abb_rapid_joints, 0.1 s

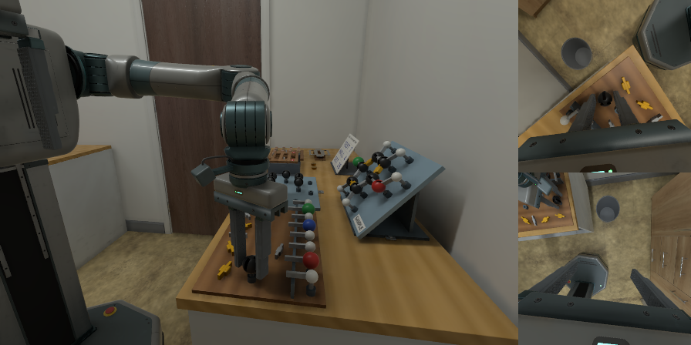R joints 122 41 -104 127 -67 83 -99, 453 -173 288, 0 0 -100, 0 -100 0, 128. L joints 86 20 -100 85 87 -78 -39, 650 68 37, 0 0 -100, -97 26 0, 42. Torso joints 658. Base. Camera 834 -285 337, -40 87 -29, 91 42 -2
T_ROB_R: MoveAbsJ [121.7,41.4,-103.7,126.8,-66.5,82.8,-99.0], vmax, fine, tool0;
T_ROB_R: g_MoveTo 128.0;
T_ROB_L: MoveAbsJ [85.7,20.1,-99.9,85.4,86.7,-78.2,-38.9], vmax, fine, tool0;
T_ROB_L: g_MoveTo 42.5;
Set_torso [657.6];
Set_base [0.0,0.0,0.0];

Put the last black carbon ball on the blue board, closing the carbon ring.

T_ROB_L: MoveAbsJ [85.7,20.1,-99.9,85.3,86.7,-78.3,-39.4], vmax, fine, tool0;
T_ROB_L: g_MoveTo 38.5;
Set_base [0.1,0.0,0.0];
